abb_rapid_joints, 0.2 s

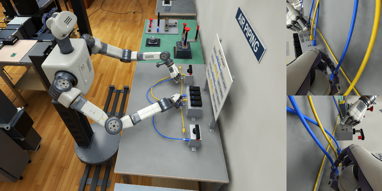R joints 52 16 -51 63 73 -36 -83, 746 -20 890, 71 9 -70, 1 99 14, 3, tips 18 33 106, 18 59 108, 6 45 63, -10 43 56, -22 42 51. L joints 46 26 -27 65 64 -59 -104, 747 243 888, 71 12 -69, 0 98 17, 3, tips 18 -33 107, 20 -57 108, 7 -45 63, -10 -43 56, -22 -42 51. Torso joints 709. Base. Camera 599 -877 1895, -9 68 -73, 99 10 -4
T_ROB_R: MoveAbsJ [52.5,16.0,-51.1,62.6,72.8,-35.5,-83.0], vmax, fine, tool0;
T_ROB_R: g_MoveTo 3.3;
T_ROB_R: Set_thumb [17.7,33.4,106.4];
T_ROB_R: Set_index [18.3,58.6,107.6];
T_ROB_R: Set_middle [6.0,44.8,62.6];
T_ROB_R: Set_ring [-9.9,43.3,55.6];
T_ROB_R: Set_little [-21.9,41.8,50.8];
T_ROB_L: MoveAbsJ [46.2,26.3,-27.4,64.6,64.4,-59.1,-103.9], vmax, fine, tool0;
T_ROB_L: g_MoveTo 3.3;
T_ROB_L: Set_thumb [18.0,-32.6,107.1];
T_ROB_L: Set_index [19.6,-56.9,108.4];
T_ROB_L: Set_middle [6.7,-45.0,62.5];
T_ROB_L: Set_ring [-10.4,-43.1,55.7];
T_ROB_L: Set_little [-22.0,-41.8,50.6];
Set_torso [709.5];
Set_base [0.0,0.0,0.0];

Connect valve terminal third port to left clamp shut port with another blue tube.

T_ROB_R: MoveAbsJ [52.6,15.8,-50.8,61.7,74.3,-35.8,-85.0], vmax, fine, tool0;
T_ROB_R: g_MoveTo 0.0;
T_ROB_R: Set_thumb [17.8,38.6,103.6];
T_ROB_R: Set_index [19.2,53.5,104.9];
T_ROB_R: Set_middle [6.0,44.8,63.0];
T_ROB_R: Set_ring [-10.2,42.8,55.2];
T_ROB_R: Set_little [-21.2,41.0,51.3];
T_ROB_L: MoveAbsJ [46.6,26.1,-27.4,63.8,64.5,-59.1,-104.3], vmax, fine, tool0;
T_ROB_L: g_MoveTo 0.0;
T_ROB_L: Set_thumb [17.3,-35.6,104.4];
T_ROB_L: Set_index [20.3,-49.9,104.4];
T_ROB_L: Set_middle [6.8,-44.5,62.9];
T_ROB_L: Set_ring [-10.7,-42.7,55.8];
T_ROB_L: Set_little [-21.5,-41.5,50.8];
Set_base [0.0,0.1,0.0];
